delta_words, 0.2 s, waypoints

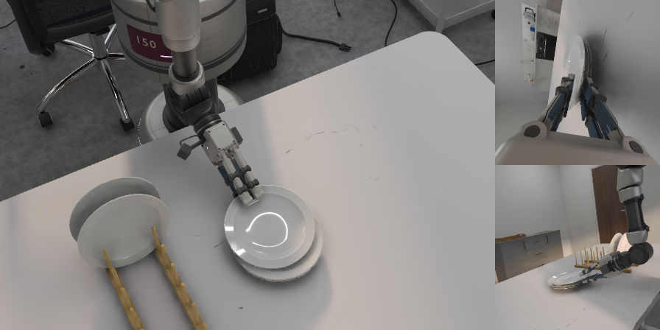R -20 1174 765, 50 41 -77, -22 91 34, 20. Camera 1227, -2 81 58, 100 2 0

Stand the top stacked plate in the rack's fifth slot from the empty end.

R right 0 close 20
